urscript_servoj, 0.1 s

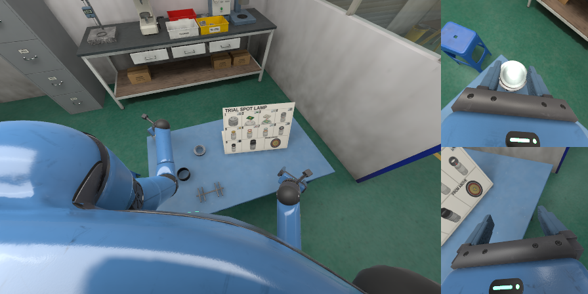R joints -12 -21 127 -29 -65 -143, 452 -237 160, 70 -30 -64, -39 -92 0, 94. L joints 32 16 81 -31 -60 -136, 522 609 111, 26 68 -68, 93 -36 0, 55. Torso joints 788. Base. Camera 95 21 849, 50 16 -85, 31 -95 0
servoj([-0.2071, -0.3680, 2.2230, -0.5015, -1.1343, -2.4934]) # right
rq_move(0) # right
servoj([0.5606, 0.2749, 1.4147, -0.5340, -1.0500, -2.3813]) # left
rq_move(106) # left
set_torso([0.788])
set_base([0.000, 0.000, 0.0000])

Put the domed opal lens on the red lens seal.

rq_move(66) # left
set_base([0.000, 0.000, 0.0001])
